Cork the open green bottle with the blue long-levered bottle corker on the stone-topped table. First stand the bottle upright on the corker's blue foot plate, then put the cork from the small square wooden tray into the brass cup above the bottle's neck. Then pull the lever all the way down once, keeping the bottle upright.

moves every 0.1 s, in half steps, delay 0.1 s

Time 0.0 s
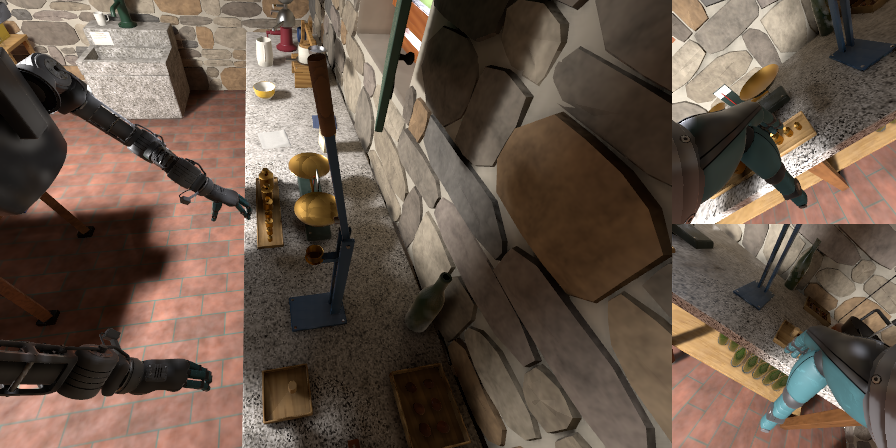C549 R422703298501600500598499518096t515488623i521606624m504606625r487607622e351580279 L422704430499600500401499483096t515512623i521394624m504394625r487393622e338678491

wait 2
Re487510490
Re481512488
Re481514488
Re483514488
Re483514488
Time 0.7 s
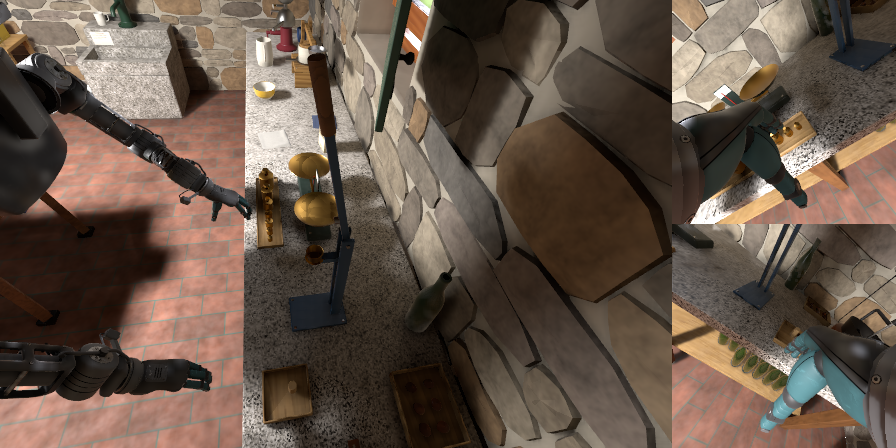C549 R422703298501600500598500518096t515488623i521606624m504606625r487607622e348582276 L422704430499600500401499483096t515512623i521394624m504394625r487393622e338678491

Re484510491
Re484514491
Re482512490
Re482514490
Re482514490
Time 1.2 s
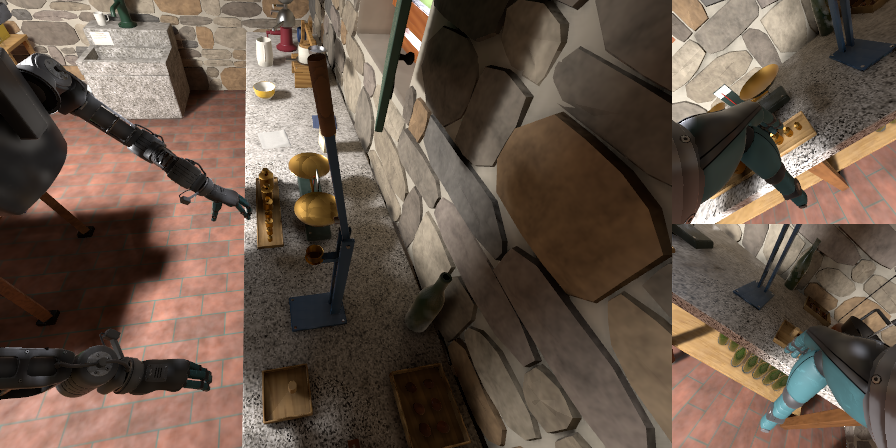C549 R422703298501600500598499517096t515488623i521606624m504606625r487607622e344586274 L422704430499600500401499483096t515512623i521394624m504394625r487393622e338678491

Re481518489
Re479520489
R504500502503500499500t500502500i500499500m500499500r500496500e482520490 L500494500498500499500
R513500506507504499500t500513503i500493502m500496500e496520494 L501482498493500497500
R524500510512508497500t500505501i500496501 L501466494485502495500
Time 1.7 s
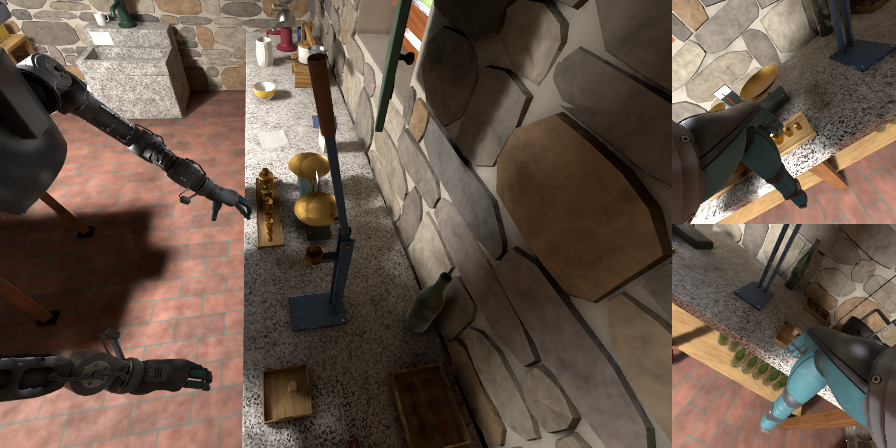C549 R423703298501600501598499517096t515488623i521605624m504606625r487606622e339591271 L422703430500600499401499483096t515512623i521394624m504394625r487393622e338678491

R536498518519512495500t500499500i500499500 L501454492479502493500
R545498522527516494500t500495499 L501446492475502492500
R551500524529516493500i500501500 L501444492475502493500
R552500527529516493500 L501444492475504493500
R553498527529518493500 L502444490475504492500
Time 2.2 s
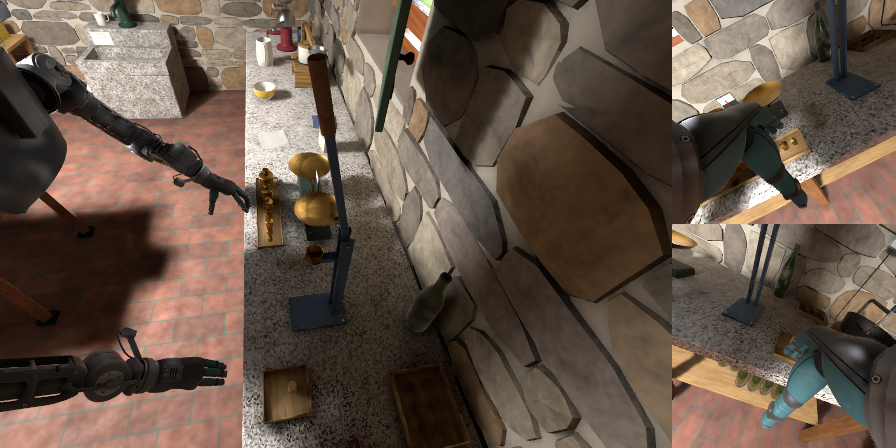C549 R433703304506598520600493505096t515491624i521602625m504603625r488603622e341599270 L423691427505598480401502484096t515512623i521394624m504394625r487393622e335678493

R553498527530518491500 L501446492475502492500
R552500525530518491500e484596497 L501446492475502492500
R553500523530518491500 L501446492475502493500
R550502520531518494500 L500446489475502493500
R555496528532516492500 L500446489475502492500e496500500
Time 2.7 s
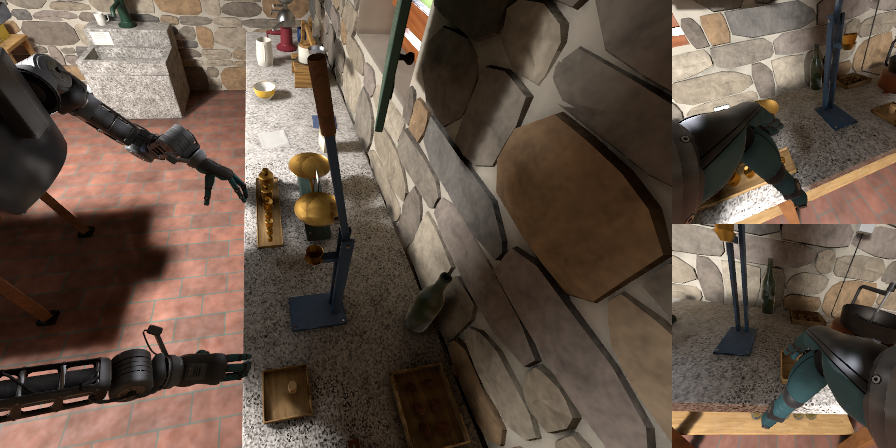C549 R447702312518588545598488485096t515491624i521602625m504603625r487603622e339621270 L424675424512590457401506486096t515512623i521394624m504394625r487393622e334679493

R553500527530516491500 L502446490474502491500
R551502529529518493500 L501446492475502493500
R552500527529518493500 L500446489475504493500
R552500527530518491500 L503446488474504491500
R549502528530518491500 L504448491475502492500
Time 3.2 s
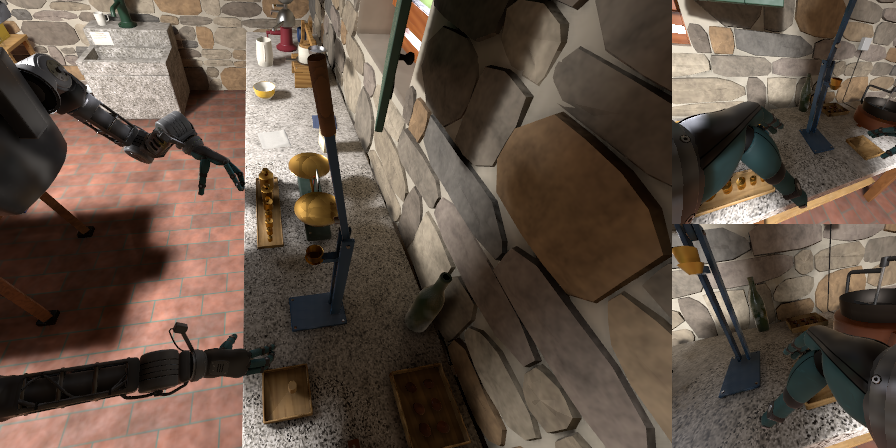C549 R462701320532570564594489466096t515491624i521602625m504603625r487603622e340644277 L424660420517576437401510486096t515512623i521394624m504394625r487393622e333680492

R549502528529518493500 L501452492477502492500
R552502527529518493500 L501458492481502494500e501500498
R552502527529518493500 L501472494486500496500e504496511
R550502526527518492500
R542502523525514493500 L500498500498500499500
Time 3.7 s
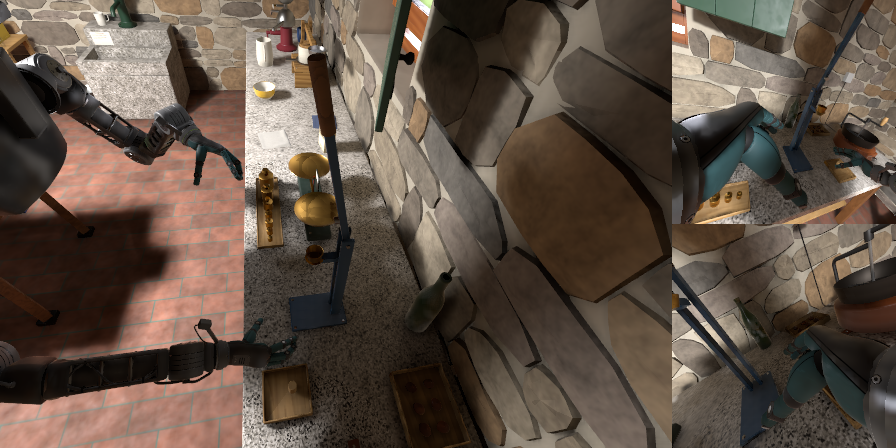C549 R477701328547547574586495449096t515491624i521602625m504603625r487603622e346660290 L425648417520561424402514485096t515512623i521394624m504394625r487393622e333680491

R530502517519510495500
R520500509512508498500
R508504506504504500500 L500500500
hold
hold
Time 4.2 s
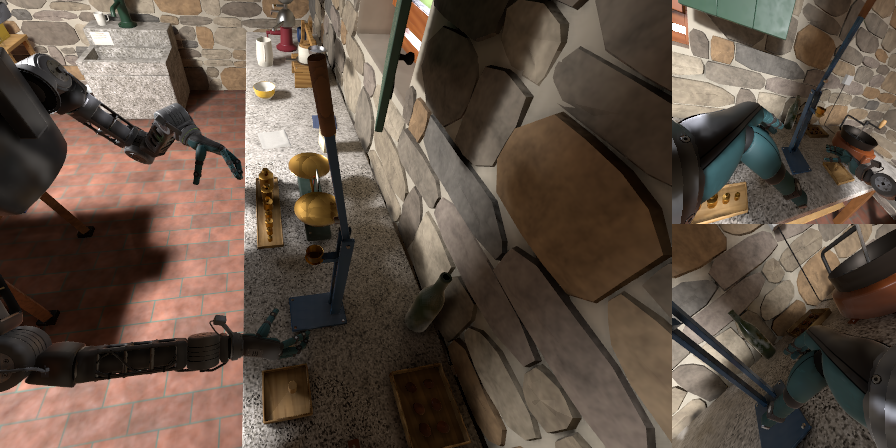C549 R484700333555534576581500441096t515491624i521602625m504602625r487603622e351666298 L425647417520561423402514485096t515512623i521394624m504394625r487393622e333680491

hold
B502500500
B508500499
B518500497
B528500495
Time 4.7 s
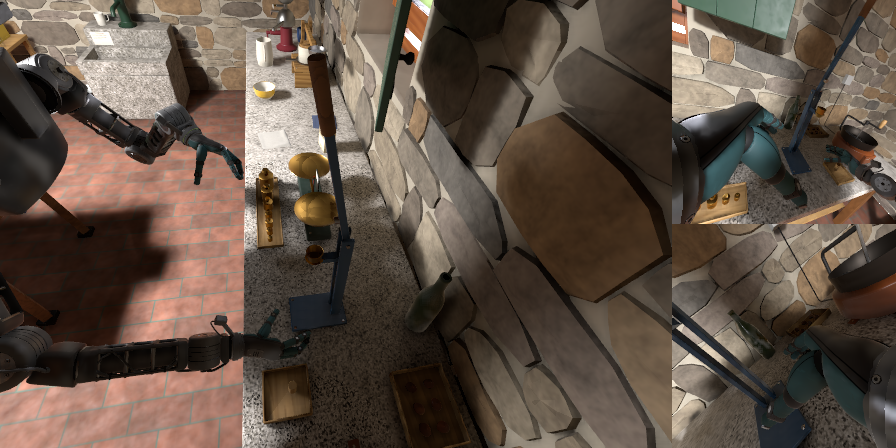C549 R485701333555534576581500441096t515491624i521602625m504602625r487603622e352666298 L426647417520561423402514485096t515512623i521394624m504394625r487393622e335680491

B538500494
B547501492
B555501491
R502498501 B560501490
B564502490
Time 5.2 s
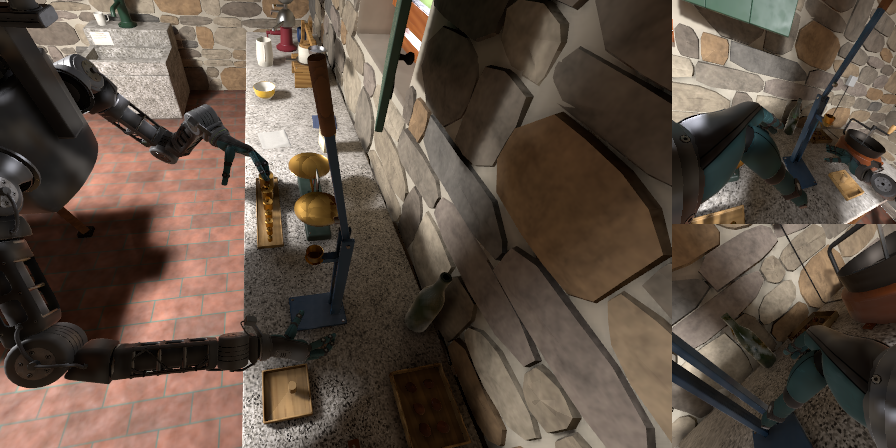C549 R505701332557534575579500439096t515491624i521602625m504602625r487603622e371666301 L448647418518561423402514488096t515512623i521394624m504394625r487393622e358680494

B566502489
B567503489
B566504489
B563504490
B559504491
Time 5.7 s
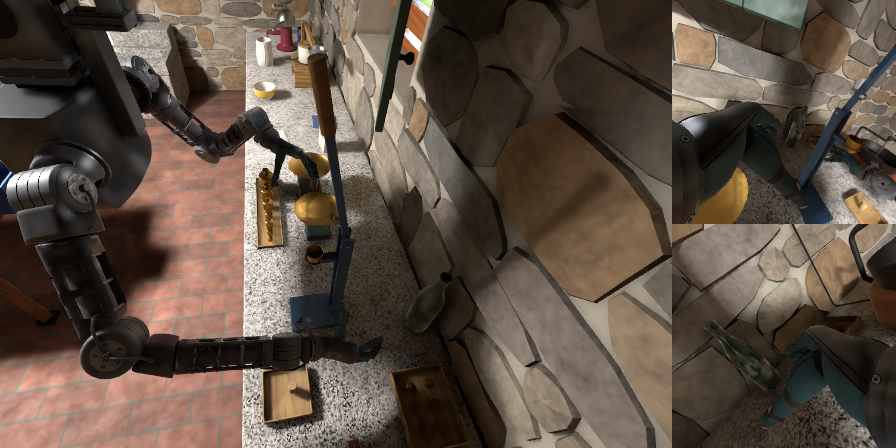C549 R537700331560534572577500436096t515491624i521602625m504602625r487603622e401666305 L484647419515561422401514492096t515512623i521394624m504394625r487393622e397680499

B553504492
B545504492
B536503494
B527502496
B517502497
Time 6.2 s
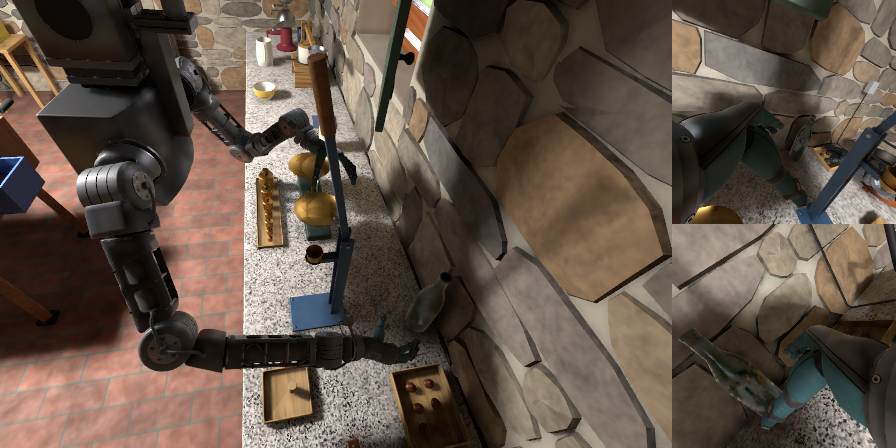C549 R561700330562534570575500434096t515491624i521602625m504602625r487603622e425666309 L511647420513561422401514495096t515512623i521394624m504394625r487393622e427680503

hold
hold
hold
hold
hold
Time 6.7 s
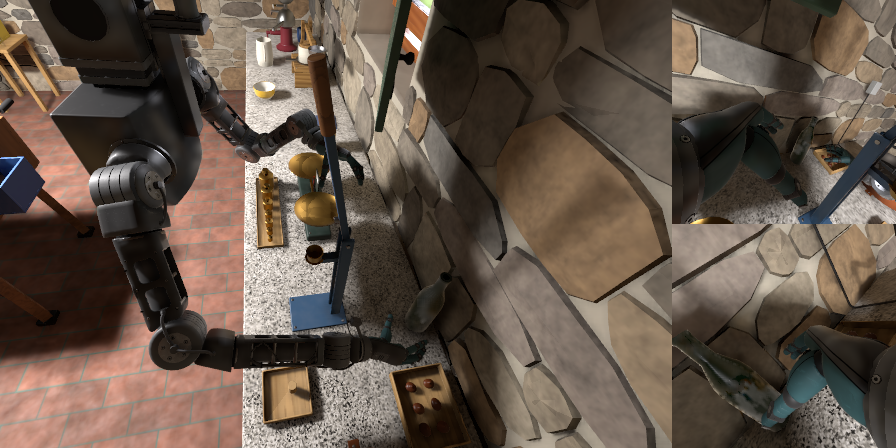C549 R565700330563534570574500433096t515491624i521602625m504602625r487603622e428666309 L515647420512561421401514495096t515512623i521394624m504394625r487393622e431680503

hold
R510502511
R524502526
R537504544
R547506553
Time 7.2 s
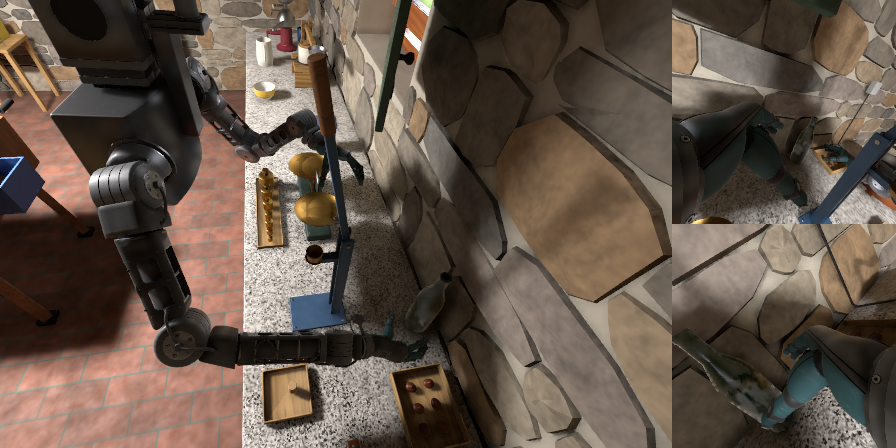C549 R567700333563534570575500433096t515491624i521602625m504602625r487603622e431667312 L515647420512561421401514495096t515512623i521394624m504394625r487393622e431680503

R549504554
R546504550
R541504546
R538502543t500507500i500494500m500494500r500494500
R533500534t500513500i500488500m500488500r500488500
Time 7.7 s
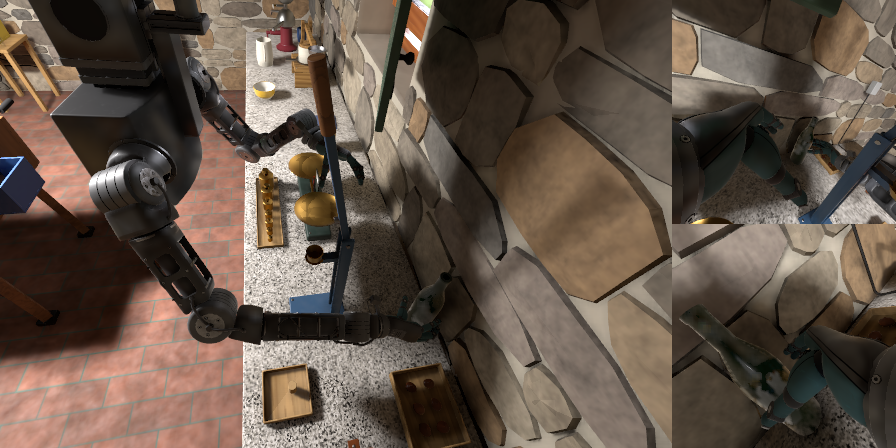C549 R579702347563534570575500433096t515491624i521602625m504602625r487603622e442671327 L515647420512561421401514495096t515512623i521394624m504394625r487393622e431680503

R526500526t500512500i500489500m500488500r500488500
R514500513t500511500i500490500m500488500r500488500
Rt500513500i500503500m500501500r500488500
Rt500503500i500501500m500501500r500501500
R498500504t501518499i500491500m500496499r500499500
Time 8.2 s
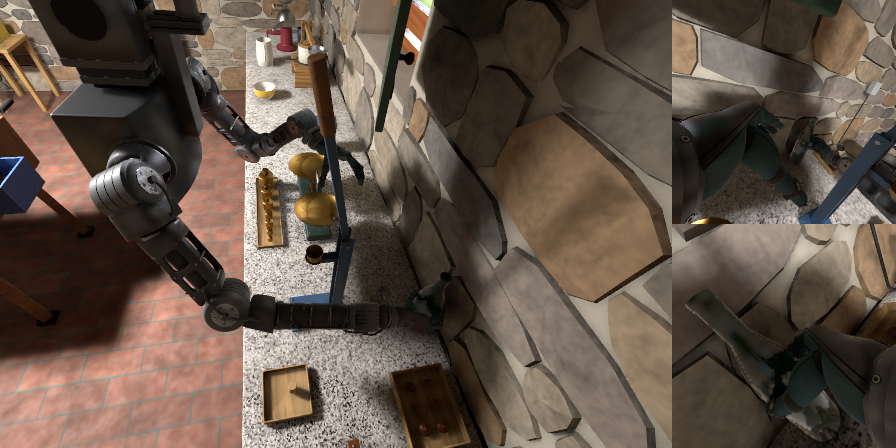C549 R585702352563534570574500433071t515505624i521591626m504590625r487589622e448671332 L515647420512561421401514495096t515512623i521394624m504394625r487393622e431680503

Rt502534495i500480499m500489499r500496500
Rt503545490i499474499m500485499r500493500
hold
Rt503545489i499474498m500485498r501493500
R501498498
R501486498
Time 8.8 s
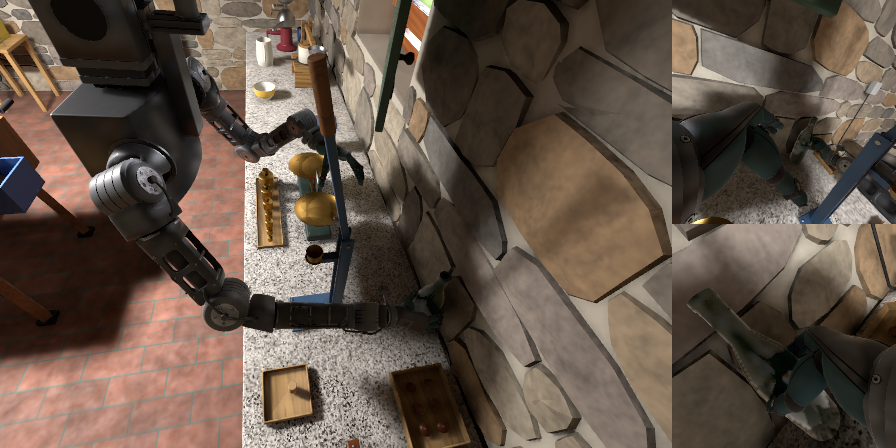C549 R585702353563534570574500433068t515507624i521590626m504590625r487590622e447671332 L515647420512561421401514495096t515512623i521394624m504394625r487393622e431680503

R495472496
R475466487
R451466477
R425474467t508546489i501475498
R409484467
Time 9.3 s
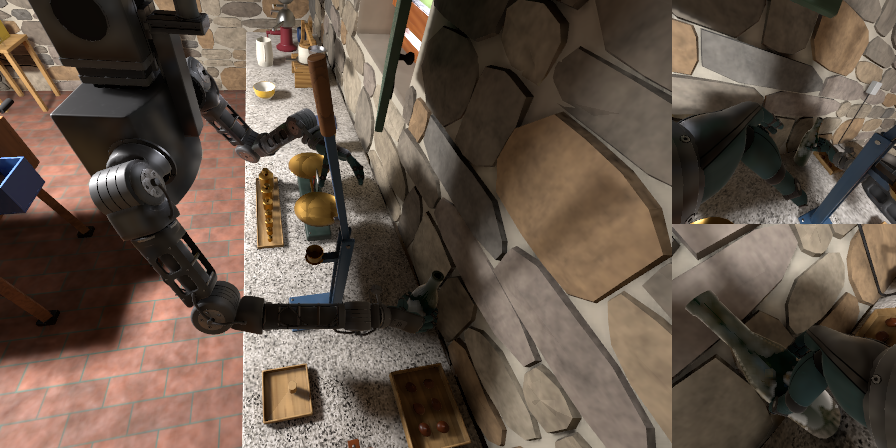C549 R577697349563535570574501433068t512507624i520590626m503590625r487590622e440675332 L515647420512561421401514495096t515512623i521394624m504394625r487393622e431680503

R403488473501496498500
R403490482501494498500
R404490485501494498500t509546489i500475498r500493500
R405490487501494498500
R415490489501494498500
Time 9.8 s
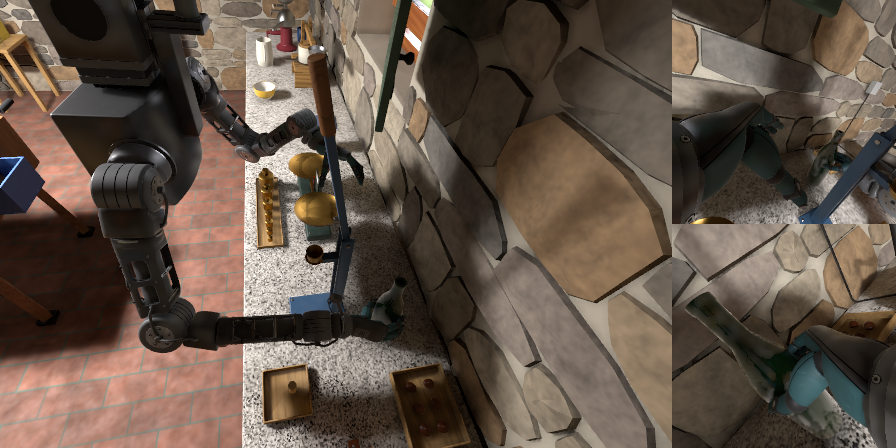C549 R550697343560535571576501435068t513507624i520590626m503590625r487590622e414679322 L515647420512561421401514495096t515512623i521394624m504394625r487393622e431680503

R430492491501494498500
R449492493
R466492494501496498500
R484494497
hold
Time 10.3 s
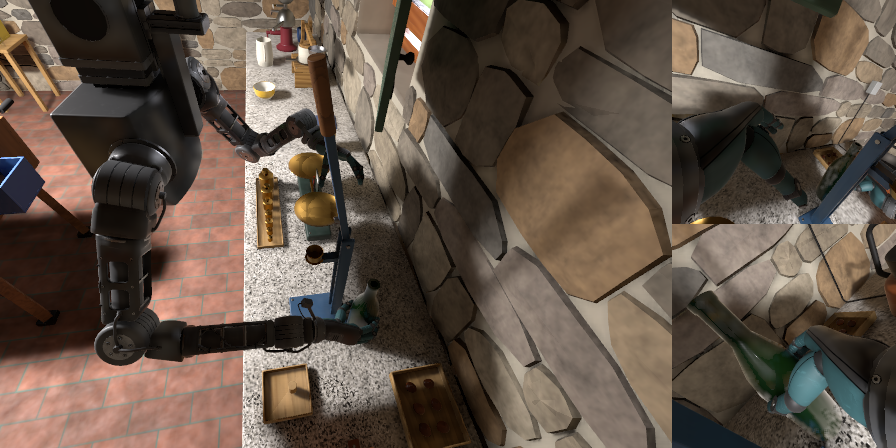C549 R534696341558535574579500438068t514507625i520590626m503590625r486590622e397674314 L515647420512561421401514495096t515512623i521394624m504394625r487393622e431680503

hold
hold
hold
hold
R503492497
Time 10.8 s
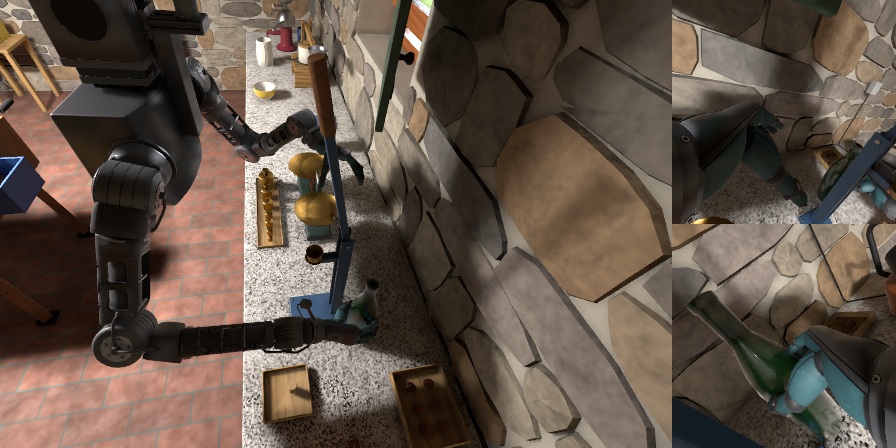C549 R534696341558535574579500438068t514507625i520590626m503590625r486590622e397673312 L515647420512561421401514495096t515512623i521394624m504394625r487393622e431680503

hold
hold
hold
B499500500
Rt508546488r501493500 B491499500
B477497500
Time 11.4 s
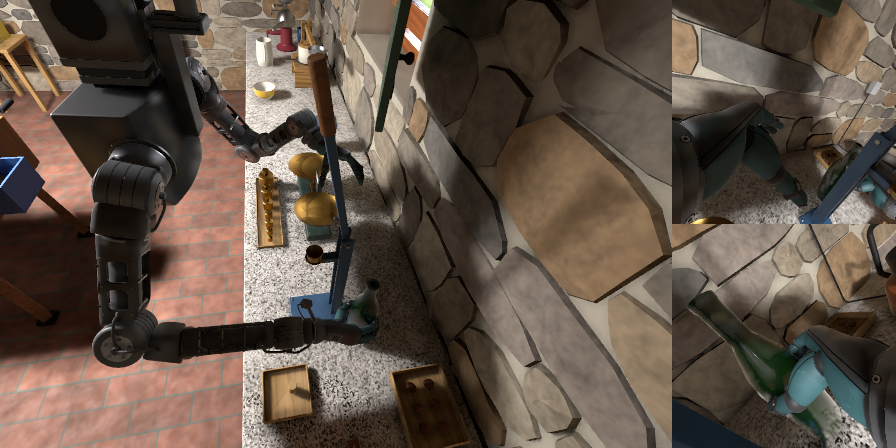C549 R534696341558535574579500438068t514507625i520590626m503590625r486590622e397673312 L515647420512561421401514495096t515512623i521394624m504394625r487393622e431680503

B462496500
B451495499
B446494499
B446494500
R501494498 B451495500
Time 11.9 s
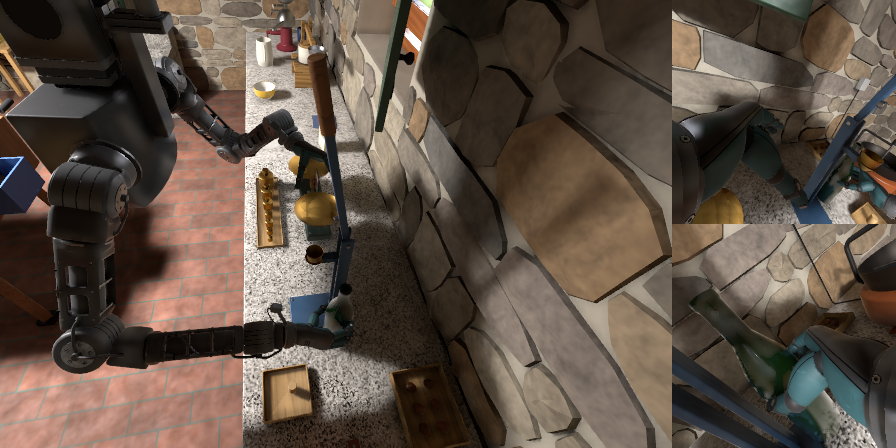C549 R513696337558535574579500438068t515507624i520590626m503590625r487590622e376673309 L494647416512561421401514496096t515512623i521394624m504394625r487393622e411680499

B461496500
B475497500
hold
hold
R506494502 B500500500
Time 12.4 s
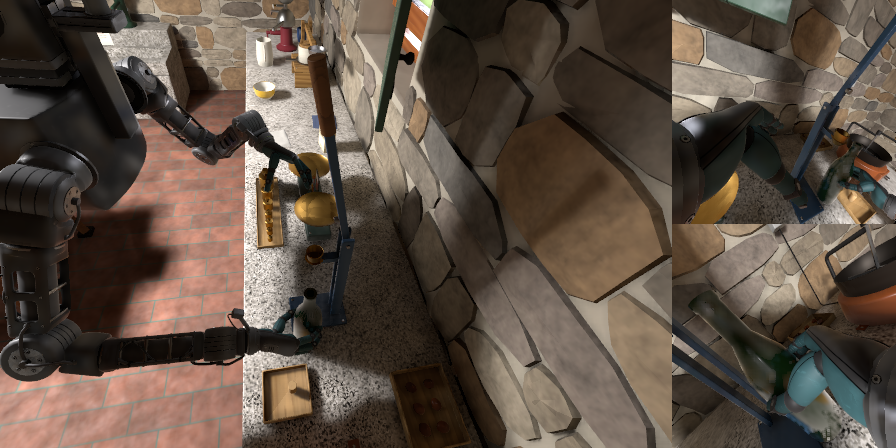C549 R495696334558535574579500438068t515507624i520590626m503590625r487590622e358673305 L476647413512561421401514495096t515512623i521394624m504394625r487393622e393680496

R502498516
R502500531501500498500
R508498547502500496500
R509498550502500494500
R506502551503500497500
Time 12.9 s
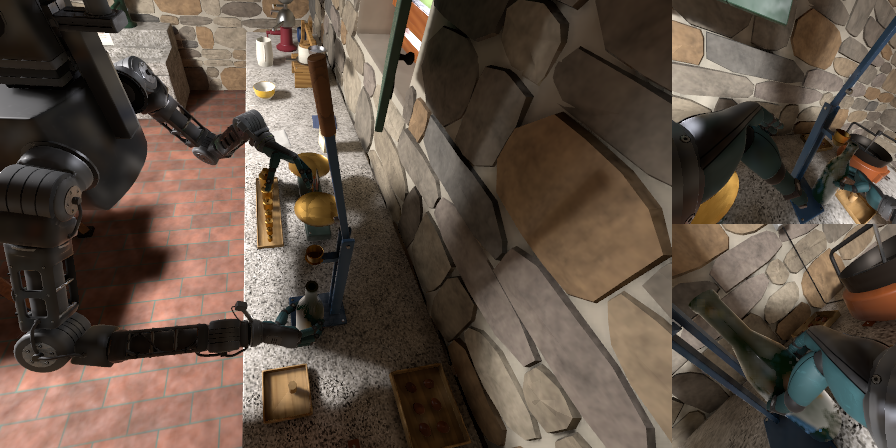C549 R496697340558534574579499438068t515507624i520590626m503590625r487590622e359678312 L476647413512561421401514496096t515512623i521394624m504394625r487393622e393680496

R507500549503500497500
R509496545
R506498542
R504496537
R504496530
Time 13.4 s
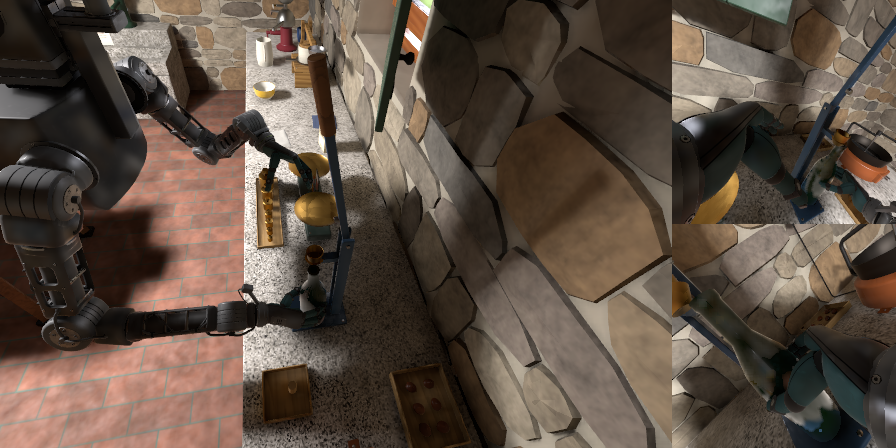C549 R498698353559531575579499438068t515507624i520590626m503590625r487590622e360684325 L476647413512561421401514496096t515512623i521394624m504394625r487393622e393680496

R504498517t505545489
R502504505
R501504498
R501504498
R499502497
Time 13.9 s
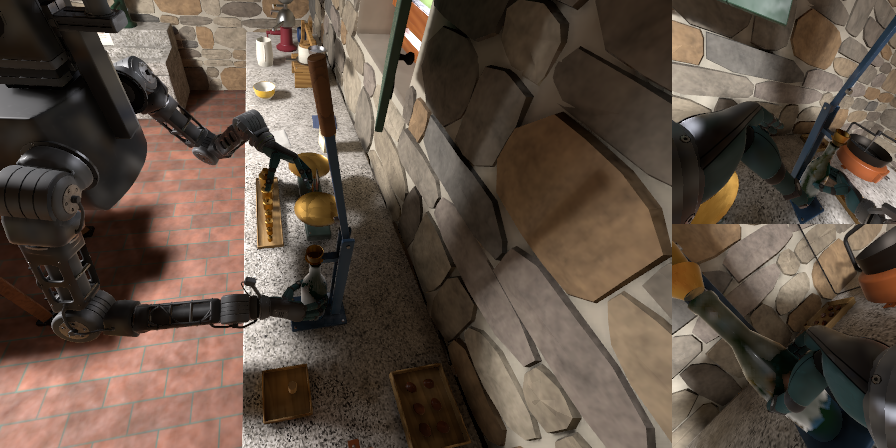C549 R498699358559531575579499438068t515507625i520590626m503590625r487590622e360686329 L476647413512561421401514496096t515512623i521394624m504394625r487393622e393680496

R499506497t503535494i500481499m501489499r500495500
Rt501512499i500494500m500496500r500498500
R500504500t499499500i500501500m500501500r500501500
Rt499497500i500503500m499503500r500504500
Rt499496500i499505500m499506500r500506500
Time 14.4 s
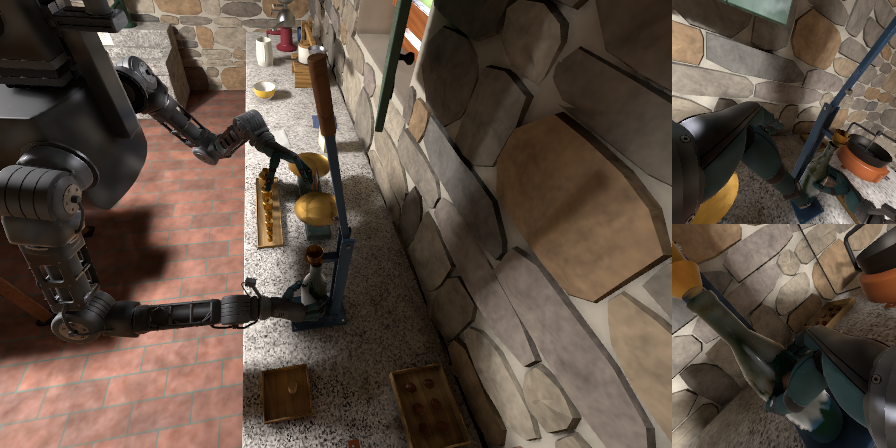C549 R498699358559531575579498438070t516505624i520591626m503590625r487590621e360686329 L476647413512561421401514496096t515512623i521394624m504394625r487393622e393680496

Rt499482498i500512499m500516500r500516500
Rm501514500r500513500
Rt500490499m501506500r501506500
Rt501500500i501501500m501499500
Rt500503501
